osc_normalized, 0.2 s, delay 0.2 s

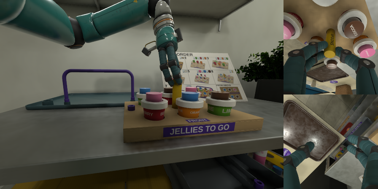R 420 -208 241, 0 0 -100, -1 100 0, 67, tips 0 -43 145, 12 42 146, -12 42 147. L 453 195 115, 3 -29 -96, 98 18 -2, 14, tips 0 16 145, 12 -14 146, -12 -17 147. Base. Head 43 9. Camera 164 63 121, 72 67 -16, 68 -73 0

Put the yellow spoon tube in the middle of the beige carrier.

[0.000, 0.000, 0.000, 0.000, 0.000, 0.000, -0.08, 0.000, 0.000, 0.000, 0.000, 0.000, 0.000, 0.000, 0.000, 0.000, 0.000, 0.000, 0.000, 0.000, 0.000, 0.000, 1.00, 0.000, 0.096, 0.053, 0.000, -0.075, 0.031, 0.000, -0.087, 0.043, 0.000, 0.000, 0.000, 0.000, 0.000]
